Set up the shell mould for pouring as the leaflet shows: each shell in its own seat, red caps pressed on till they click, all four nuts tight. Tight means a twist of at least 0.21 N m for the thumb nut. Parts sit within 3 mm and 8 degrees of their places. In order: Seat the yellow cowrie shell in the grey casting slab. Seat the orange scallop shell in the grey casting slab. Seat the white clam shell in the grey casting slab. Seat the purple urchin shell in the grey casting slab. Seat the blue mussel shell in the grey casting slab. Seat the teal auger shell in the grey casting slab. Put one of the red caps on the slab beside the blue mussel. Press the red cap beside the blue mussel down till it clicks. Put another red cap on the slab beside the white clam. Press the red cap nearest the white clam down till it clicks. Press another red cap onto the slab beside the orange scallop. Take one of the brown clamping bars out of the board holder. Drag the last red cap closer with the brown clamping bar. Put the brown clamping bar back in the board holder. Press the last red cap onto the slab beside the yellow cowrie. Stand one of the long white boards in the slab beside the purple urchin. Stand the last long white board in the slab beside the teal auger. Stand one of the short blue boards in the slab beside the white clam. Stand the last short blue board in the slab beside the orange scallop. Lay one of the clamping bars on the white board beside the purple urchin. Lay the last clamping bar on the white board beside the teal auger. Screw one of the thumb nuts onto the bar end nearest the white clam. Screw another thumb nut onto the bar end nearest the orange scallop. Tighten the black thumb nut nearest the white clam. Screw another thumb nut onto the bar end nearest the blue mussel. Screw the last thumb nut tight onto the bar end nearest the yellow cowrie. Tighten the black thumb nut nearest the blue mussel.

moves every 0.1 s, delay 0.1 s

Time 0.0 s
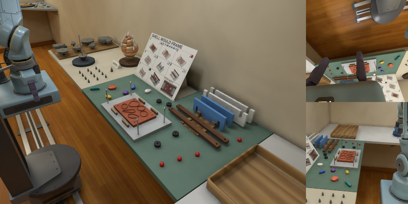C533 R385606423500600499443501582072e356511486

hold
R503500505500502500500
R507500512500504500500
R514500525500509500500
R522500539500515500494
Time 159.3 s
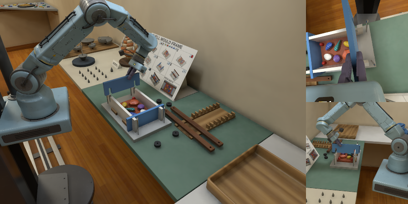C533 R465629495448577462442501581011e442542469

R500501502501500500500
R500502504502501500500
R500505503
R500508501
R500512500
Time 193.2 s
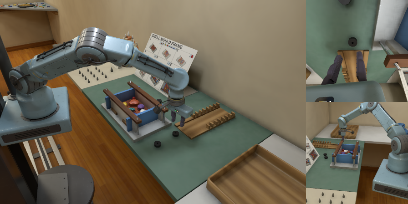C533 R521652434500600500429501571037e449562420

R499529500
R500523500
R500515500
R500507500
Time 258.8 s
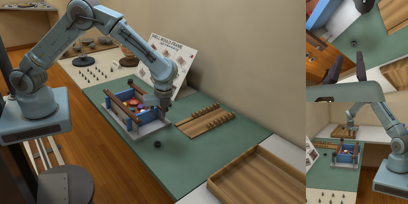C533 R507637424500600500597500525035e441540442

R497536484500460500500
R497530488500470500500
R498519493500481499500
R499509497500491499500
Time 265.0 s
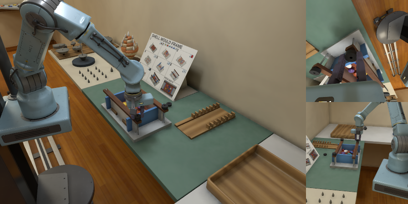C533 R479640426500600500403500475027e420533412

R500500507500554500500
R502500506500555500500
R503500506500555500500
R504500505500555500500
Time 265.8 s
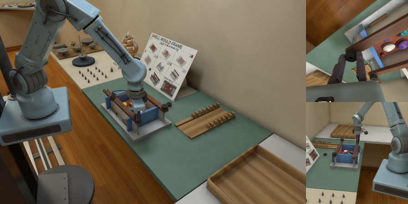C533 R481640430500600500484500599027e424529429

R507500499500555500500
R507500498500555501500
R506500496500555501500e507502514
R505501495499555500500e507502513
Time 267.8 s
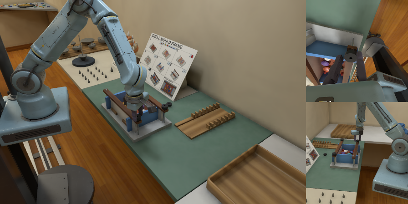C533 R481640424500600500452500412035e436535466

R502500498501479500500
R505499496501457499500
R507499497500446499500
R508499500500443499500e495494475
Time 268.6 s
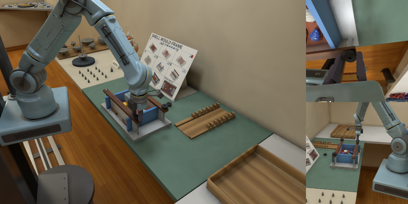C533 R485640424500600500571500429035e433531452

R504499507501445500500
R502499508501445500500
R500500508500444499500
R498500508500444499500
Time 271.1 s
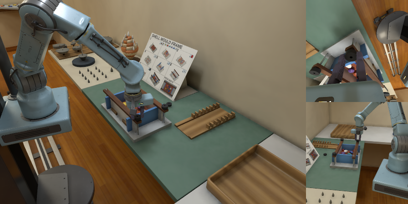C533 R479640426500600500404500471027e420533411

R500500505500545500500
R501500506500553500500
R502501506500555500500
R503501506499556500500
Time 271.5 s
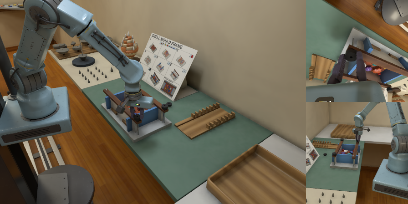C533 R479640428500600501406500534027e421531417

R505501505500556501500
R506501504500556501500e507498518
R506501503500556500500e507499517
R507501502499556500500e508499518
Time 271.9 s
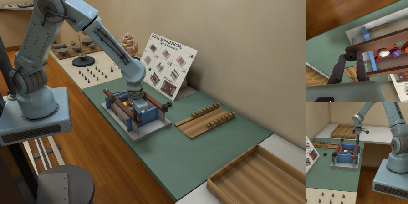C533 R481640430500600501463499593027e424529426

R507501500499555501500e508500518
R507501499500556501500
R507501498500556500500
R506502496500556500500
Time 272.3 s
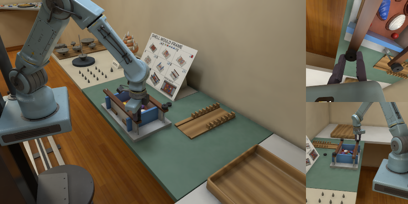C533 R484640430500600500546500589027e427529434

R505502495500555501500
R504502494500556501500
R502502494499556501500
R501502494499555501500
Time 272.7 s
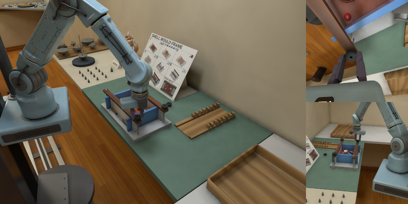C533 R485639428500600500597500525027e430529442

R499502493500556501500
R498502494500556501500
R497503494500556501500e506504514
R495503495500556501500
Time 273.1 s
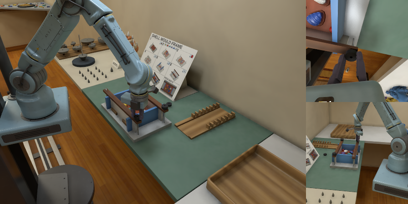C533 R485639425501600500583499444027e432530450

R494503496500555501500
R493503498500556501500
R493503499501555501500
R493504500501555502500
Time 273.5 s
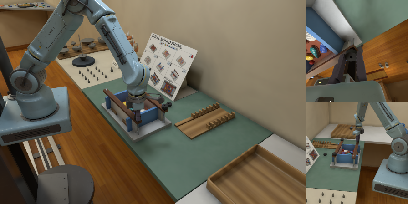C533 R483639423501600500513500401027e434532457

R493504501500553502510
R495504502500535501508
R498503501500513500500
R499502501
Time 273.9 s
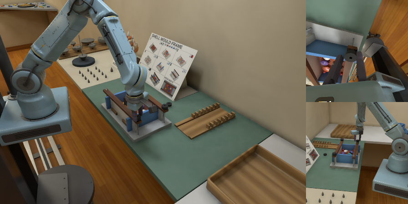C533 R481640423500600500453501412035e436535466

R500501501500497501500e499499496
R502501498500478500500
R505500496500456499500
R507500497500446499500
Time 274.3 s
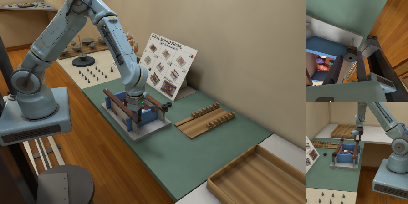C533 R481640423500600500474500404035e436534464

R508499500500445499500
R508499502501445500500
R507499503501445500500
R506500505500444499500e495496479
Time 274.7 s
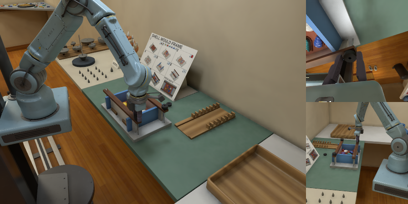C533 R484640423500600500554500416035e434532455

R505500507500444499500
R504500507500445500500
R502500508500445500500
R500499508501444499500
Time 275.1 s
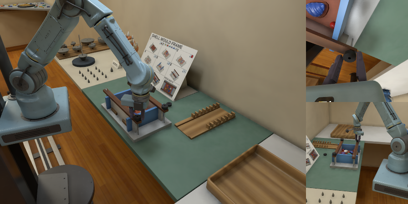C533 R487640426500600500599500485035e432531447

R498499508501444499500
R497500507500445500500
R495500507500444500500
R494500506500445500500e492498482
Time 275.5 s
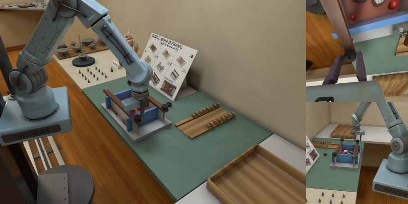C533 R486640429500600500577500564035e430530440

R493500504500445499500
R492500502500445499500
R492499501500445500500
R492500499500444500500
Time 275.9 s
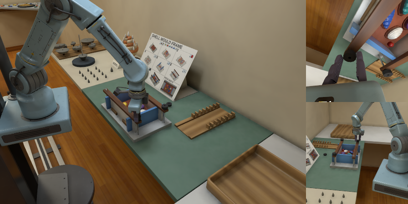C533 R482640431500600500503500600035e426529433

R492500497500444500500
R492500495500445500500
R494500495500445500500
R496500493501445500500e493505475
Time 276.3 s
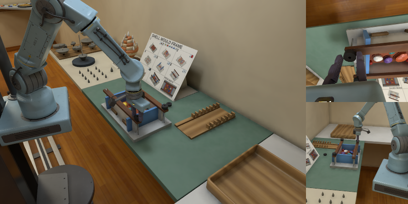C533 R479640430500600500427500568035e423529425

R497500492501445500500e493507473
R500500491500445500500e494508476
R502500494500448500465
R503500496500465500500
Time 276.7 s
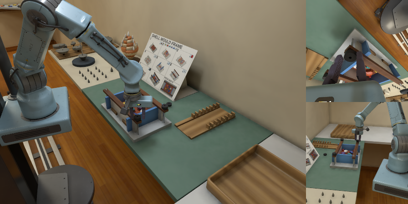C533 R478640427500600500400500492035e420532414

R501500497500487500500
R501500499
hold
hold
R500500502500523500500
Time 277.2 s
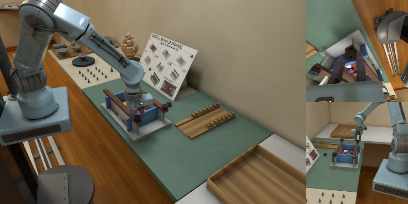C533 R479640426500600500404500471028e420533411

R500501505500545500500
R501501506500554500500
R502501506500556500500
R503501505499557500500
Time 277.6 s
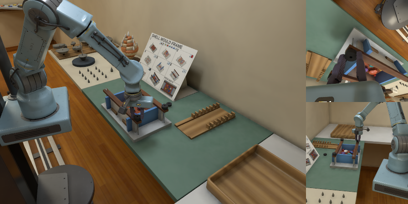C533 R479640428500600500403500523028e421531417

R505501505499557500500
R505501504500556500500
R506501502500556500500e507499517
R506501501500556501500e508500516
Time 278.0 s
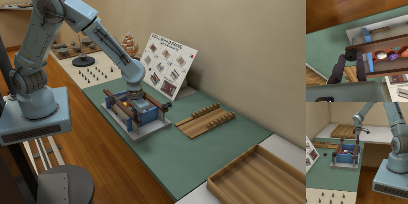C533 R481640430500600500453500589028e424529426

R507501500500556501500e509501517
R506502498500556501500
R506502497500556501500
R505502496500555501500
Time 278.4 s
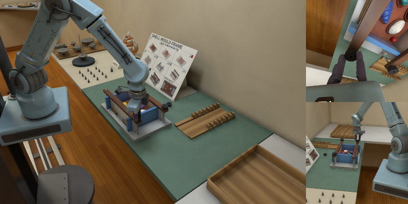C533 R483640430500600500536499593028e427529434

R504502495500556501500
R503502494500556501500
R502502494500556501500
R500502493500556502500
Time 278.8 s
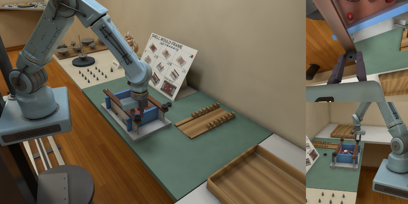C533 R485640428501600501594499535028e430529441

R499503493500555502500
R497503494500556501500e506504515
R496503494500556501500e505503515
R495503495500555502500e506504517
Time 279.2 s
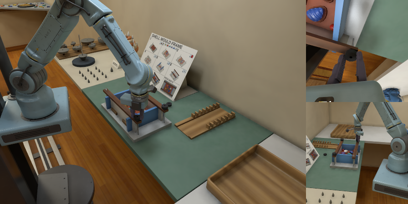C533 R485640425501600500588500453028e432530449

R494503496500556502500e506505518
R493503498500556501500e505505520
R493503499500556501500e505505521
R492503501499556501500e506506523
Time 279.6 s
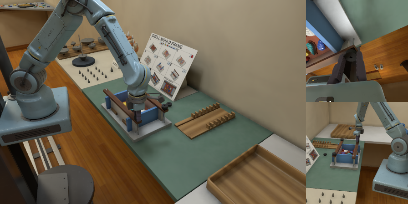C533 R483640423500600500524500403028e434532457

R493504502499554501510
R495504502500535501508
R498503501500513501500
hold
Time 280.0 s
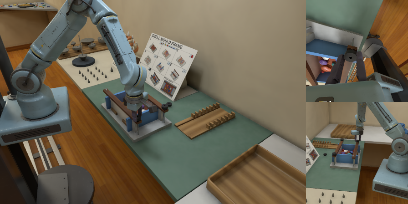C533 R481640423501600500454501411035e436534465

hold
R499491499
R499482499500498500500
R500484501500491500500
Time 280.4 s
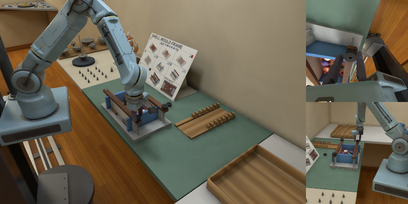C533 R480639423500600500452500412036e435534465

R503494506500483500500
R507500510500472500500
R508500514500463500500
R510500517500459500500
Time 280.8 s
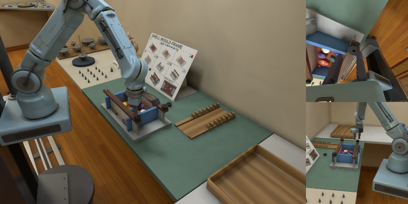C533 R482635426500600500476500403036e433531465

R511500519500458499500
R511500519501457499500
R509499517501457500500
R509499515500458500500e498498490
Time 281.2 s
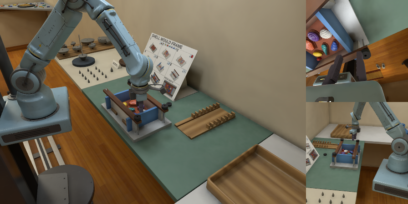C533 R486635434500600500539500408036e431530462

R510500517500457499500
R510500517501457499500
R510500516500458500500
R509500516500458500500
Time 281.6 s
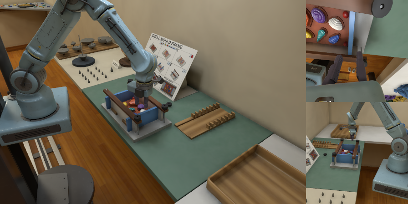C533 R490635441500600500587500450036e431529458

R509500517500458500500
R509500516500458500500
R509500516500457500500
R509499516501458499500
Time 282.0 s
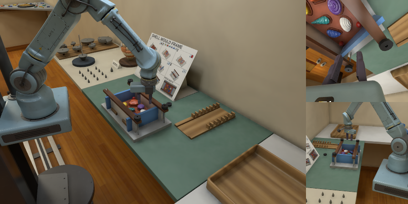C533 R494635448500600500599500512036e432530456

R509499516501458499500
R510500517500458500500e505505491
R510500517500458500500
R509500516500458500500
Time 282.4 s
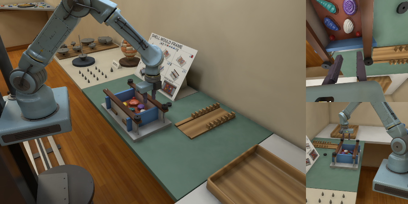C533 R498635456500600500571500570036e434532453

R509500517500457499500
R510500516500458499500
R509500516500458500500
R509500517500457500500
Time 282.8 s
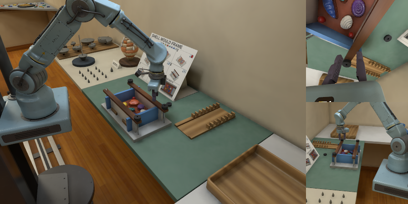C533 R502635463500600500515500599036e437535451

R509500516501458500500
R510500516501458500500
R510500516500457499500
R509500517500457499500
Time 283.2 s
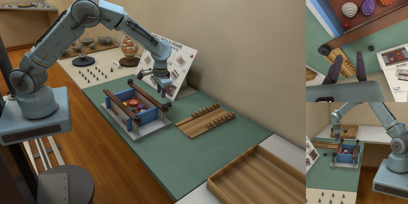C533 R506635470500600500453500588036e441539449

R509499516500458500500
R510500516500458500500
R510501517501457500500e511514496
R509508517501457500500e513517496
